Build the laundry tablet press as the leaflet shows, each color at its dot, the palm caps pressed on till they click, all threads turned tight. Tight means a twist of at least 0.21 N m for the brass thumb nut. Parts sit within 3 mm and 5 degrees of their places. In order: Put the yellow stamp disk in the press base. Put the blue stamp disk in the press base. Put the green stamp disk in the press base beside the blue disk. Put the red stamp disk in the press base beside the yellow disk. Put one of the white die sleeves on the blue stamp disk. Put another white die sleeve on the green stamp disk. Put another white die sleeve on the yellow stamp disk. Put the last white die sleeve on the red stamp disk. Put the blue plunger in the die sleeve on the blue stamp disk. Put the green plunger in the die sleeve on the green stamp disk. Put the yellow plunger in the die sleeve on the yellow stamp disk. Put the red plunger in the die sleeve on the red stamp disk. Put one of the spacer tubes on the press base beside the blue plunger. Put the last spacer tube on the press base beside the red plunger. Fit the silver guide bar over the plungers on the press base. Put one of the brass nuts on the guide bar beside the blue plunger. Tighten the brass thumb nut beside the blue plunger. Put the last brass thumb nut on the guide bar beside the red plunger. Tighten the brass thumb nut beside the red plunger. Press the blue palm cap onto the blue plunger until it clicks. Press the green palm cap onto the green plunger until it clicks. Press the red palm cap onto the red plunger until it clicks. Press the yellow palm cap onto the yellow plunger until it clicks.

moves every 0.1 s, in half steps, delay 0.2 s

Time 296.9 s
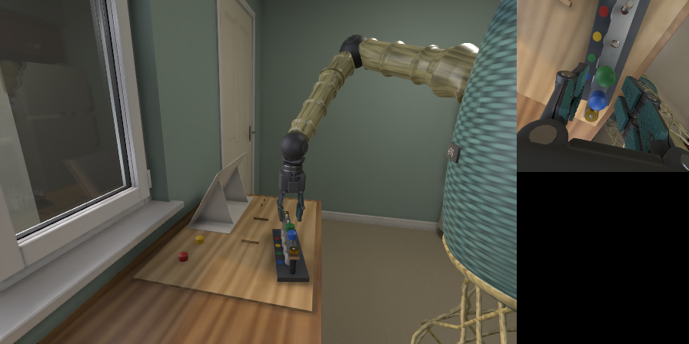C516 R524591447499600501600501502047e588457513

R400530497e426526471
R399532496500502500500e423530467
R400534494e424530462
R396534496e428536463
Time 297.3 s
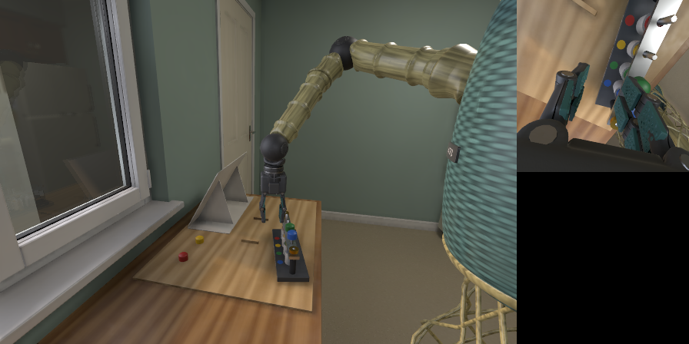C516 R506595446500600501600500501047e573462507

R396534499e435542465
R399534498e435542460
R397536497e436546459
R397536497e439552458
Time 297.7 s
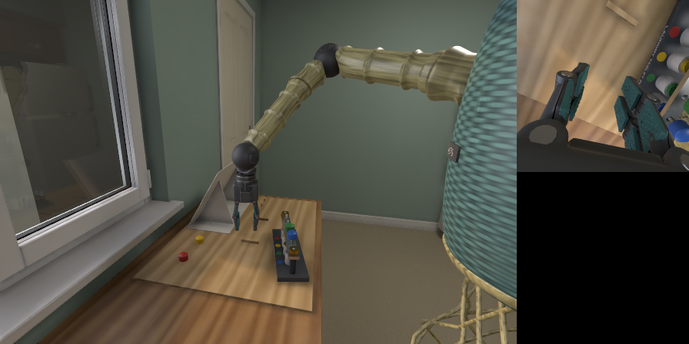C516 R484603446501600500600499501047e557470499

R397536497e441550455
R399538496e444558454
R399538498
R401540500501502503500
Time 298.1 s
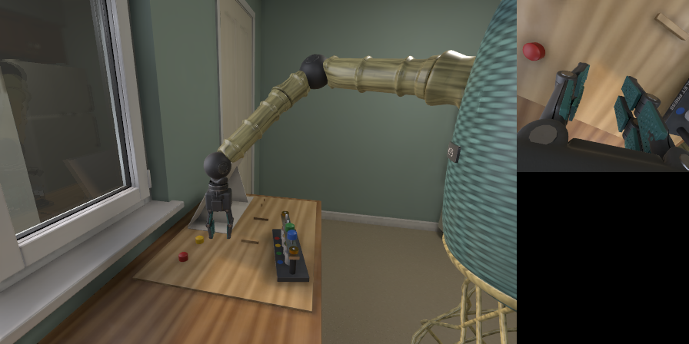C516 R461610445501600500600499501047e544482489

R407542497
R419540498e459562447
R444532500502500501500e471550461
R467524502e485532475
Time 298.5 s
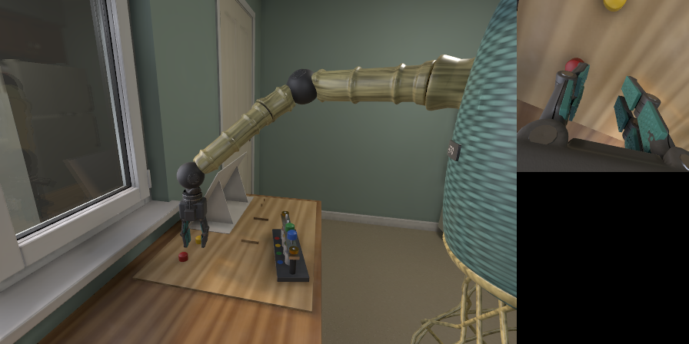C516 R441619444501600500600499500047e534495477

hold
R496500502
hold
hold
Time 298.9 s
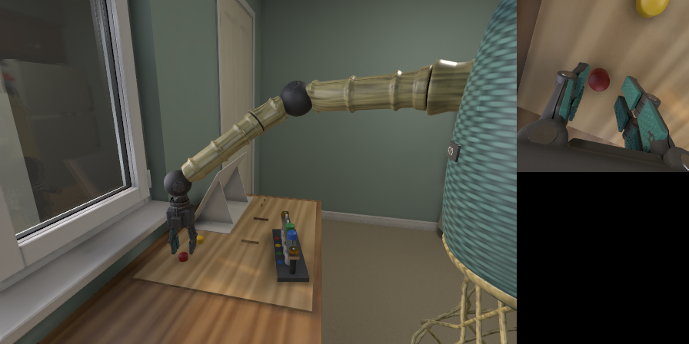C516 R435623445501600500600499500047e531500474

hold
hold
R501500503
R501500506
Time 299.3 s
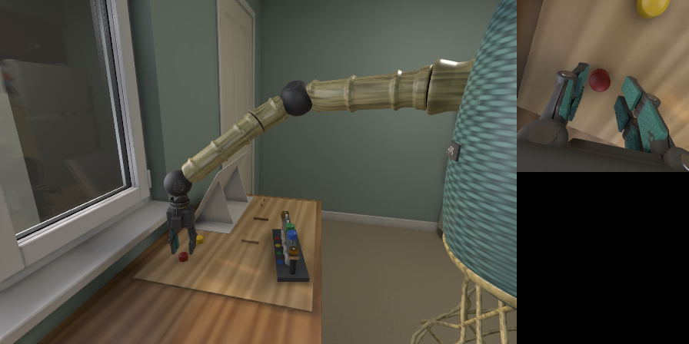C516 R435623444500600500600500500047e531500474

R504502505
hold
hold
hold
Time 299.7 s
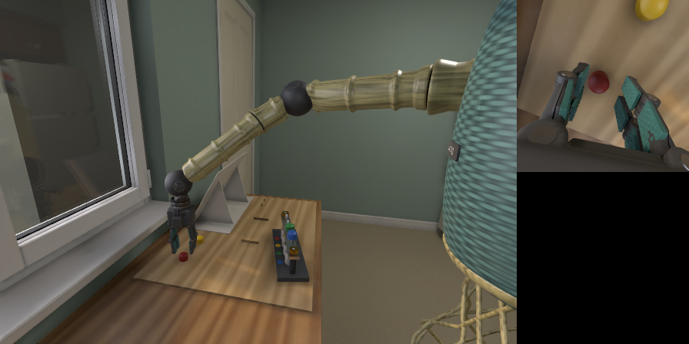C516 R435624445500600500600500500047e532500474

R497502498
R495506494
R494510491
R496512492
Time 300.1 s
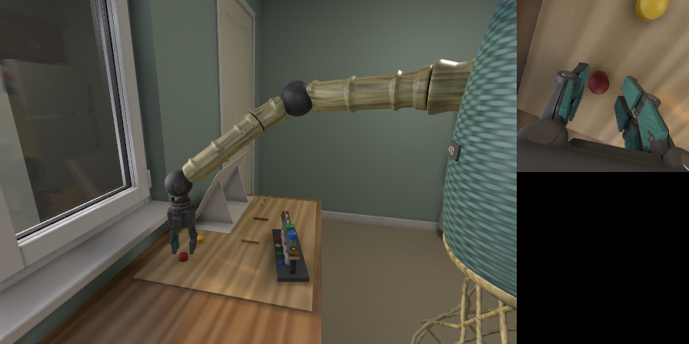C516 R435624445500600500600500500047e531500473

R496516495
R498522499
R500524500
R500524500
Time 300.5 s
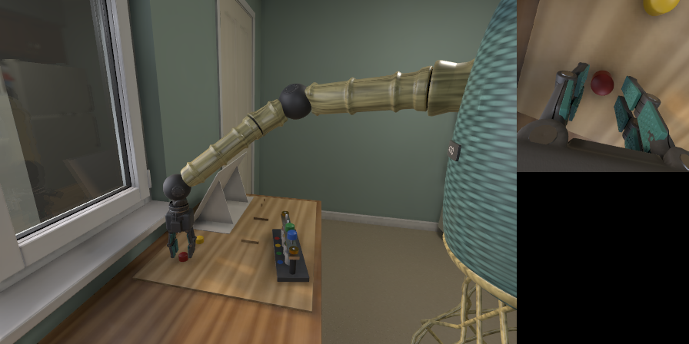C516 R434628444500600500600500500047e530503471

R500514500
hold
hold
R501500498499500502460
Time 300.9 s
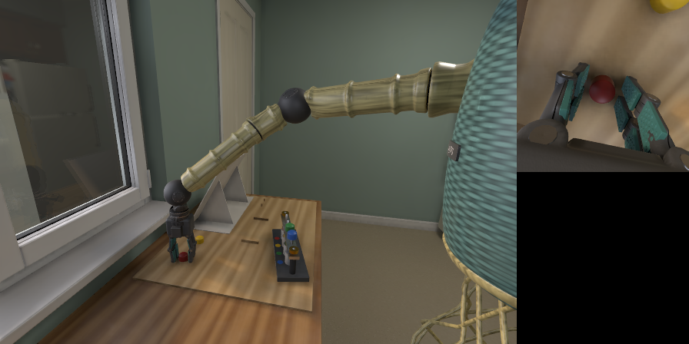C516 R434631444500600500600500500047e530505470

R501500498499500502460
R500500500500500500460
R500500500500500500490
R500500500500500500490
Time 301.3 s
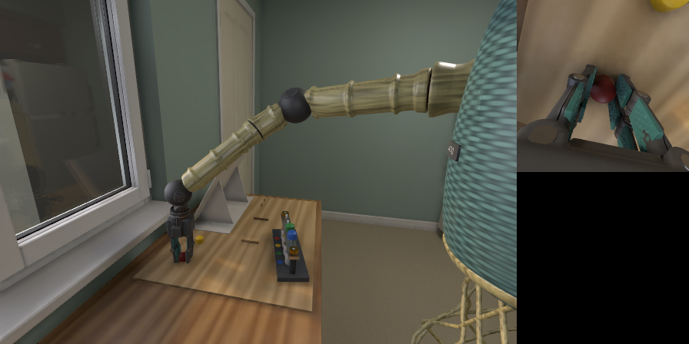C516 R434631444500600500600500500029e530505471

R500500500500500500490
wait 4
R509490501
R521480505
R541468514e528462544
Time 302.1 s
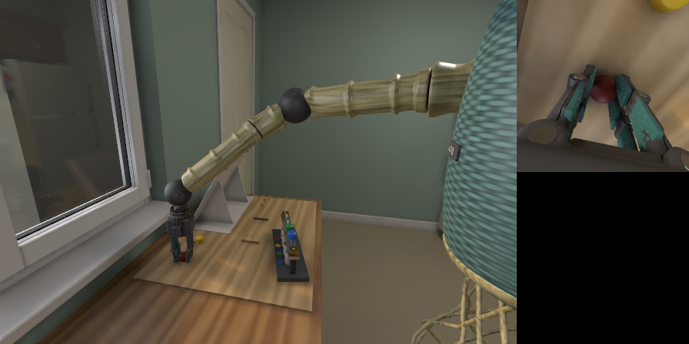C516 R434631444500600500600500500029e530505471

R564462520e540454559
R579456526
R590456528
R594456529e561438564
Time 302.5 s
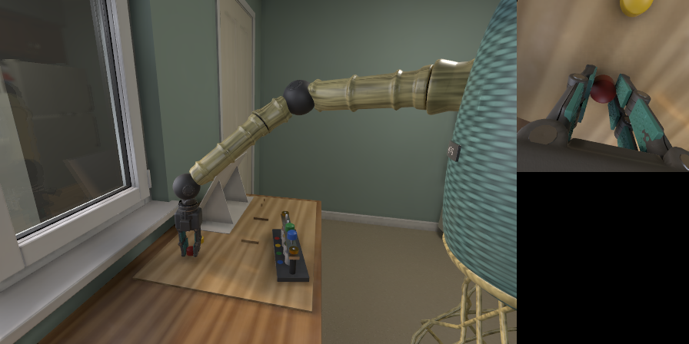C516 R445625447499600500600501500029e538494483

R594458529e565444561
R594460529e567450558
R594460529e567452554
R596462530e571456552
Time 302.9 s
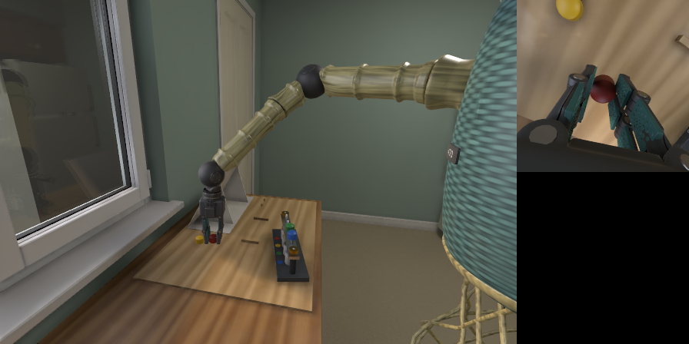C516 R467614454499600500600501500029e552481496

R596462530e575458549
R594462529e578460546
R594464529501498498500e580462543
R596464530e585466542
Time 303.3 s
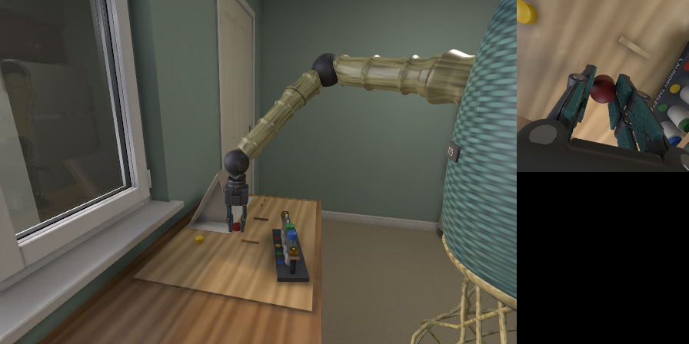C516 R485607460499600500600501500029e568471507

R599466529e591470541
R596468530e593474538
R596474530e597480535
R592482529e595486531
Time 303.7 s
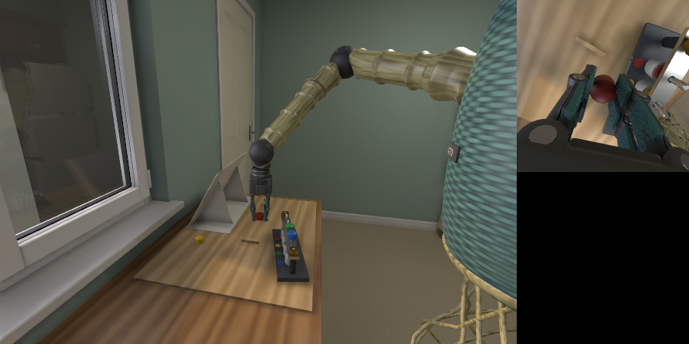C516 R506600466499600500600501501029e588465515

R582490525e584496526
R556502517
R530512509
R511510502
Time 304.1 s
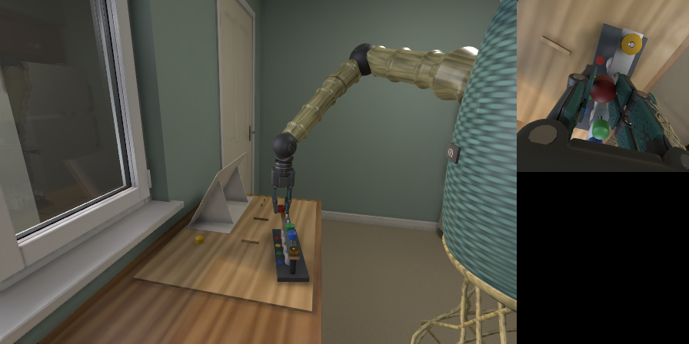C516 R525597472499600500600501501029e606463521

hold
hold
hold
R500502500
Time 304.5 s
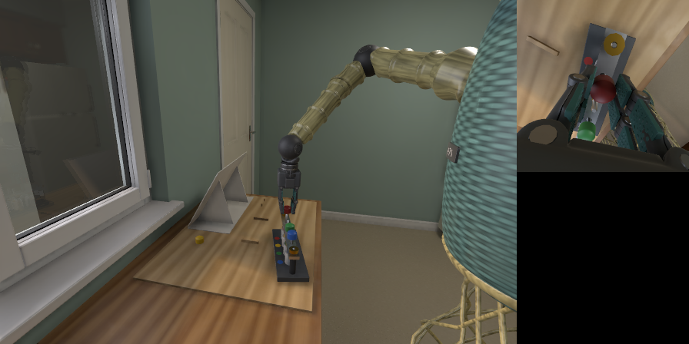C516 R526598473500600501600500501029e606464521

R498506499
R498508499
R500510500
R500510500
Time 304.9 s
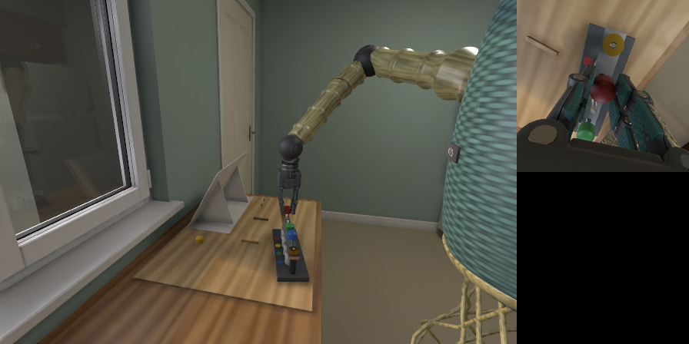C516 R527599473500600500600500501029e605464521

R501508498
R501508498
R501510498
R500510500
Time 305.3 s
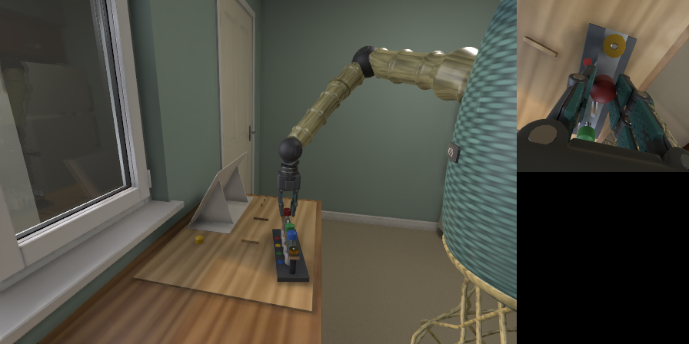C516 R527601473500600500600500501029e604465521

R498510499
R498510499
R500510500
R502514501e501512503
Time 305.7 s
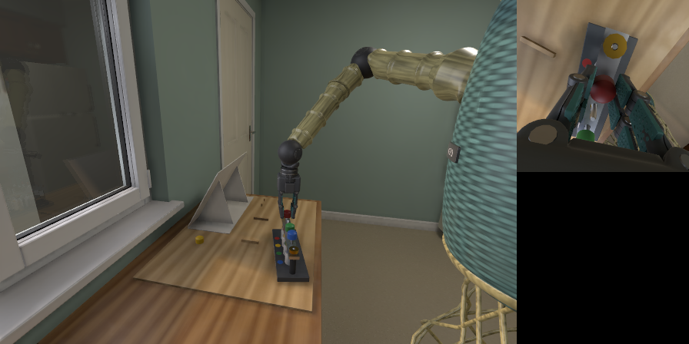C516 R526603473500600500600500501029e603466521

R502518501
R502520501
R499502502
R500500500
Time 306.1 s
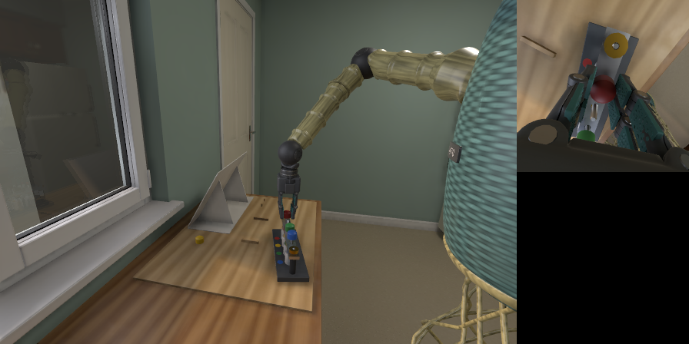C516 R526603473499600501600501501029e603467521

hold
hold
hold
hold
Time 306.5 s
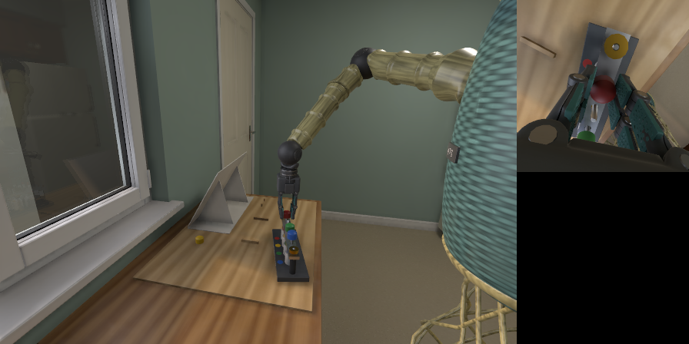C516 R526603473499600501600501501029e603466521

R500500500500500500518
hold
R501500498
hold
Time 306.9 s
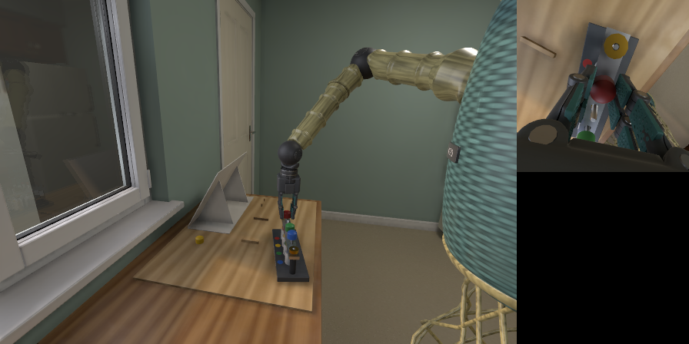C516 R526603473499600501600501501033e603466521

hold
R500486500
R500472500
R498456499
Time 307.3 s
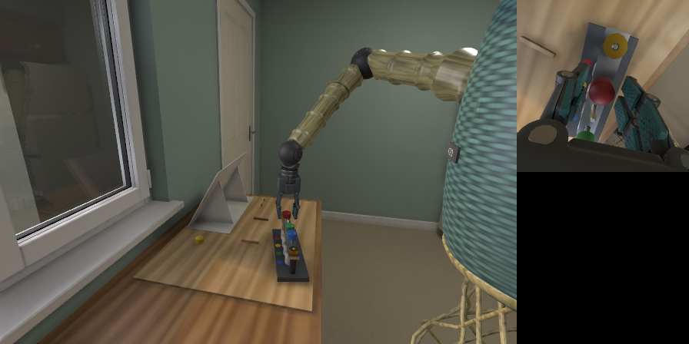C516 R526603473499600501600501501047e604466521

R495448497e522478500
R472458488500498500500e490484493
R447474478500496500500e451488483
R421486467501492498500e419492473
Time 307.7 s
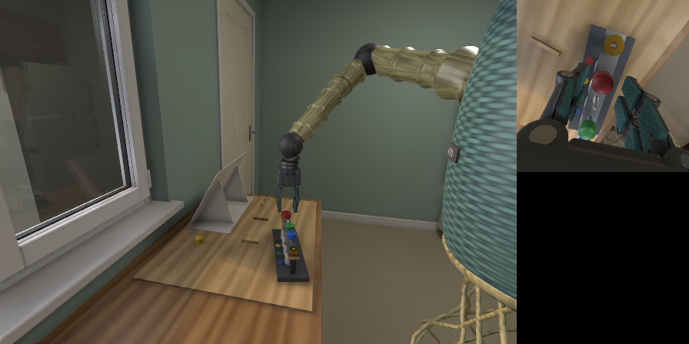C516 R526594473499600501600501501047e606461521

R405490461501490498500
R401490461500488500500
R398488464499488502500e414502463
R397492473499486502500e422512465
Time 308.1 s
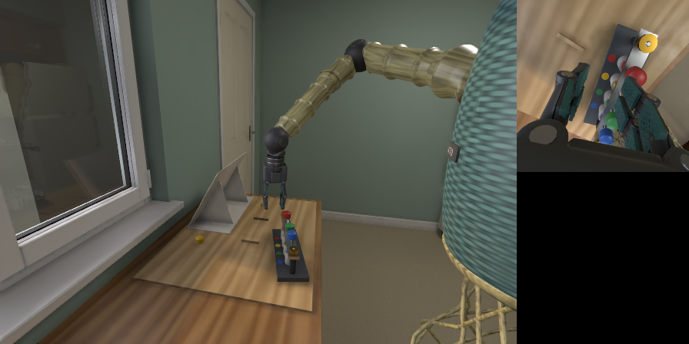C516 R508591466500600501600500507047e587459514

R393492482499486502500e426512463
R392492494500486500500e430516464
R394492502500486500500e438522467
R393492514501488503500e444524469
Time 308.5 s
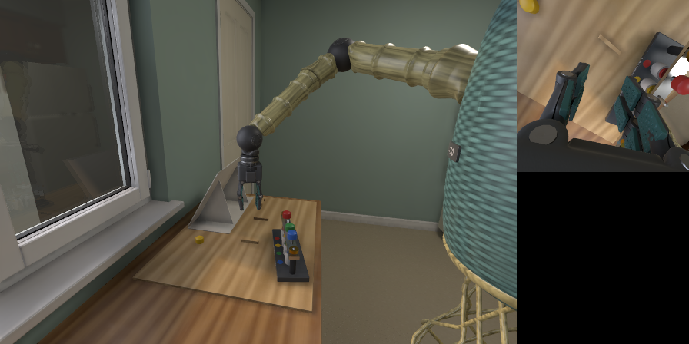C516 R485589461500600500599500517047e570462506

R395494525501488503500e450526470
R397502533501486503500e450534470
R403518535502486501500e448548469
R417546533502486501500
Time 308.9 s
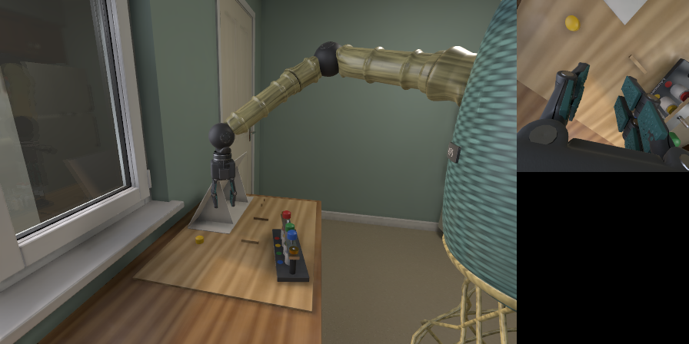C516 R462587464500600500596500527047e558469499

R430570527501486503500
R449590521501488503500
R467600516502488501500e463582472
R482602509502492501500
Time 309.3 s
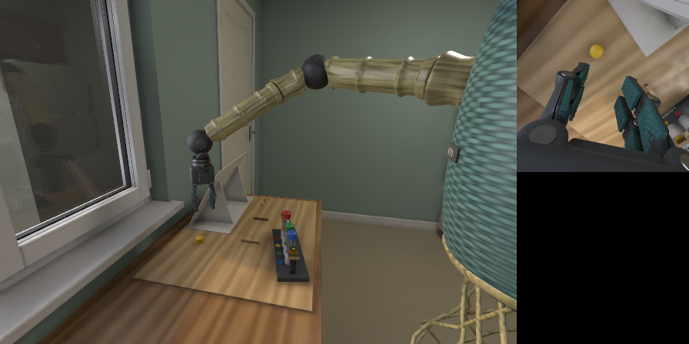C516 R445598470500600499593500537047e547483491

R491594506501496503500
R498568503
R503544502502498501500
R502520501
